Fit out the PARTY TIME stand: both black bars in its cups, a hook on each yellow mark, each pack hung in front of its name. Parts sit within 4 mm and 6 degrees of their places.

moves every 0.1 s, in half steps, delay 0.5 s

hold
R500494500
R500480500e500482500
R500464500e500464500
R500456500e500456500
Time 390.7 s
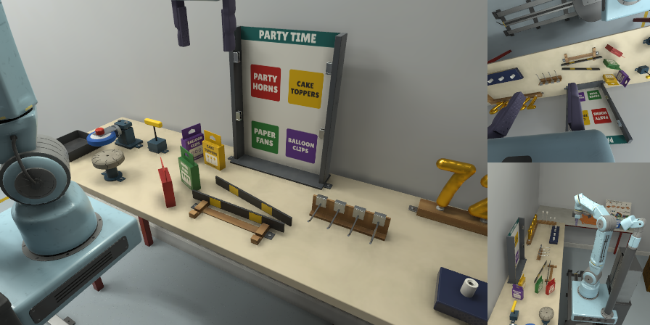C531 R480525381501600500415501552072e399482385

R500452500e500458500
R500456500e500460500
R500466500e500460500
R500484500e500470500
hold
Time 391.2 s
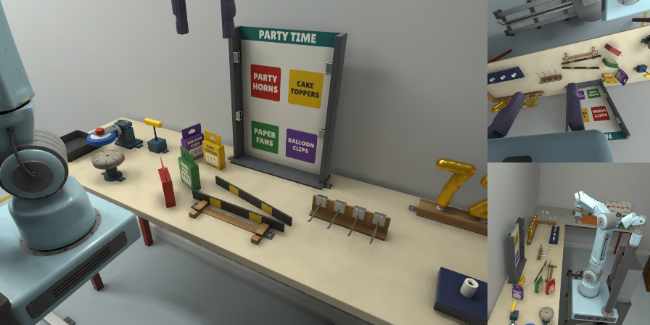C531 R480517381501600500415501552072e399476385

hold
hold
hold
R504518509500508500460
R508540521500518500460
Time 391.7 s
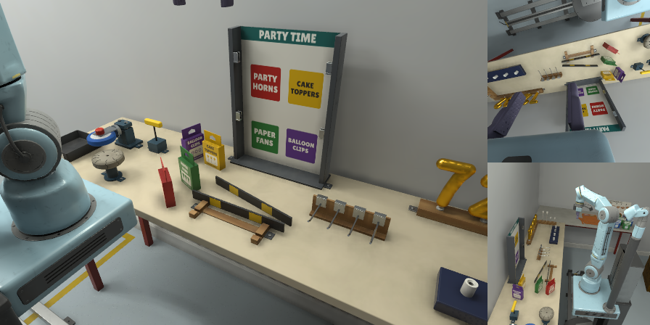C531 R480510381501600500415501552072e399468385

R514562533500526500460
R517572539500532500460
R515578541500536500471
R515578541500536500500
R517578539499536498500
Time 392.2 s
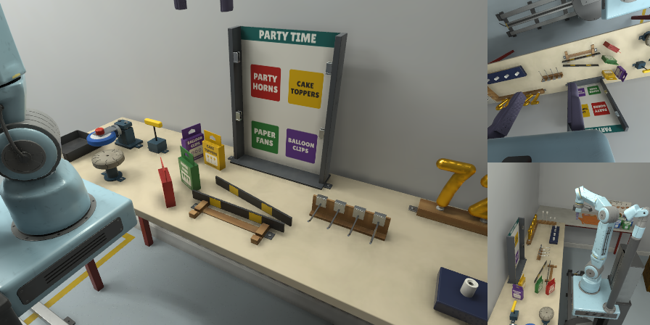C531 R481515383501600500418500557062e399468385

R517578539499536498500
R515576541500536500500
R517576541500534500500
R517578541500534500500
R515580541500536500500
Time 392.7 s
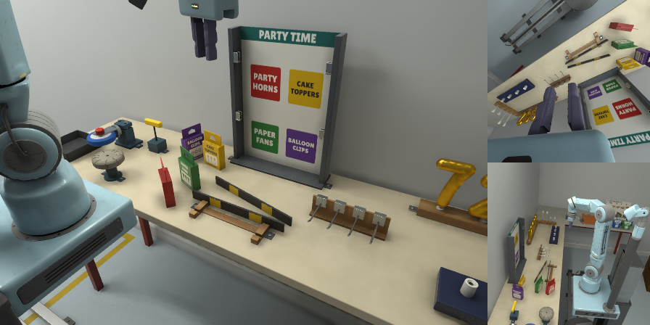C531 R485536394501600500441500581020e406468389

R515576541499536498500
R517576539499536498500
R517578539500536500500
R517580541500536500500
R517576539500534500500
